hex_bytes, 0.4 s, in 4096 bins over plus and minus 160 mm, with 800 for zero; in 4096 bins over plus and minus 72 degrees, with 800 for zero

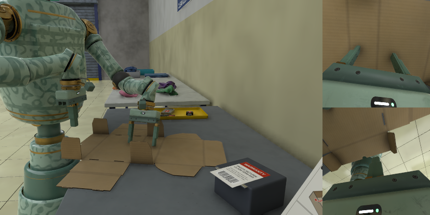R -307 244 812, 0 100 -2, -24 -1 -97, 0. L -75 335 867, -11 94 -33, -95 0 33, 88. Base. Camera 353, 0 23 97, 100 0 0

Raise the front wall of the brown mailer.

7FB8097FB800800800FFF76B6CE7CA7E77FF8452FA800800800
